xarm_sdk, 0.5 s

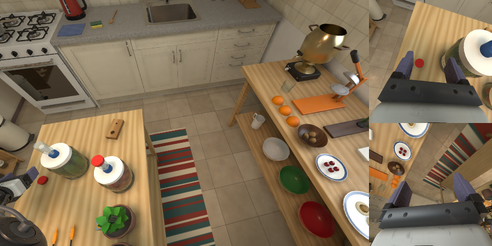R 598 -459 428, 4 4 -100, -100 0 -4, 94. L 30 663 151, 53 63 -58, 76 -65 0, 70. Base. Camera 220 38 777, 47 30 -83, 54 -84 0
right.set_servo_cartesian([597.8, -458.8, 428.1, -177.9, 2.2, -90.2])
right.set_gripper_position(850)
left.set_servo_cartesian([30.5, 663.1, 151.5, -179.8, -54.9, 49.6])
left.set_gripper_position(631)
base.move(0.0, 0.0, 0.0)

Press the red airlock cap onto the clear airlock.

right.set_servo_cartesian([598.1, -458.9, 428.3, -177.9, 2.2, -90.2])
left.set_servo_cartesian([19.1, 689.0, 67.3, -179.2, -53.9, 59.0])
